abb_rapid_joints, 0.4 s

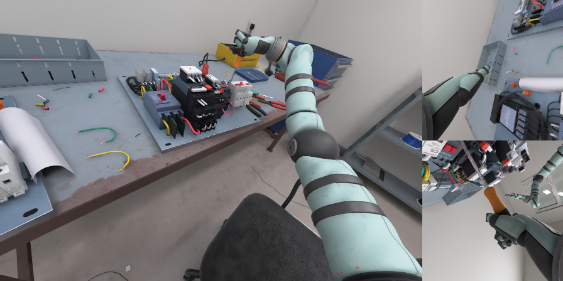R joints 103 55 12 35 132 -93 -135, 825 -362 262, 93 30 21, -29 96 -7, 0, tips 41 67 68, 16 34 55, 7 32 56. L joints 139 65 -66 81 123 -126 74, 675 207 233, -4 27 -96, -99 15 9, 25, tips 47 -87 63, 22 -121 81, 3 -129 86. Torso joints 12. Base. Head -28 15. Camera 347 -45 315, 60 -45 -65, -41 -88 24
T_ROB_R: MoveAbsJ [102.8,54.7,11.9,34.8,131.6,-92.7,-134.9], vmax, fine, tool0;
T_ROB_R: g_MoveTo 0.0;
T_ROB_R: Set_thumb [41.3,67.3,68.5];
T_ROB_R: Set_index [16.3,34.3,55.0];
T_ROB_R: Set_middle [6.9,32.4,55.9];
T_ROB_L: MoveAbsJ [138.7,64.7,-65.7,81.0,122.6,-126.0,73.6], vmax, fine, tool0;
T_ROB_L: g_MoveTo 25.1;
T_ROB_L: Set_thumb [46.9,-87.0,62.8];
T_ROB_L: Set_index [22.2,-120.6,81.2];
T_ROB_L: Set_middle [3.2,-128.8,86.1];
Set_torso [11.5];
Set_base [0.0,0.0,0.0];
Set_head [-28.1,15.0];

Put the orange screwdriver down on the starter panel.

T_ROB_R: MoveAbsJ [103.3,54.8,11.9,33.9,131.6,-93.0,-135.2], vmax, fine, tool0;
T_ROB_R: Set_thumb [34.2,73.3,64.2];
T_ROB_R: Set_index [15.4,38.2,50.0];
T_ROB_R: Set_middle [6.1,38.1,49.4];
T_ROB_L: MoveAbsJ [138.7,64.8,-65.7,81.0,122.6,-125.9,73.6], vmax, fine, tool0;
T_ROB_L: Set_thumb [47.4,-87.1,62.8];
T_ROB_L: Set_index [22.1,-120.5,80.8];
T_ROB_L: Set_middle [3.2,-128.9,85.9];
Set_base [0.0,-0.1,0.0];
Set_head [-28.0,15.1];
